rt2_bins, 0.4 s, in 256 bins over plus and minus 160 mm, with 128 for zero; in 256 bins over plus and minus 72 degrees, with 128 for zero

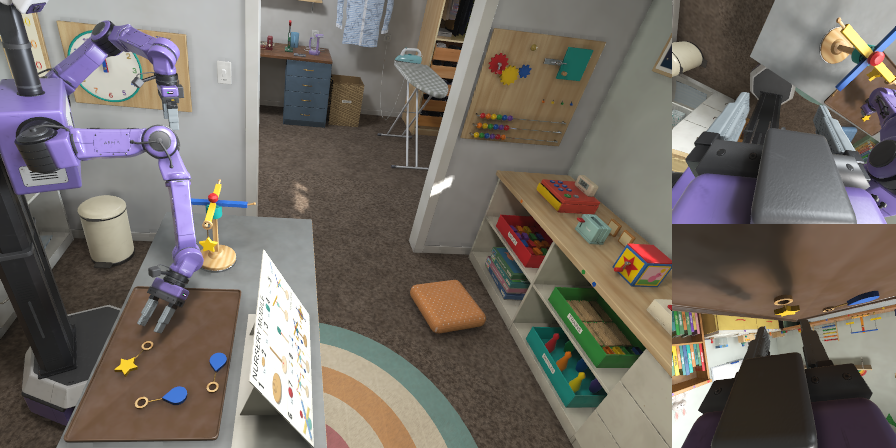R 239 -554 67, -62 -51 -59, 64 -77 0, 46. L 419 -47 452, 0 0 -100, 0 -100 0, 94. Base. Camera 229 -1433 992, 45 70 -56, 88 -47 12

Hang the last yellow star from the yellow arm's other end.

0 126 126 125 128 128 128 131 127 126 128 128 128 128 0 128 128 128
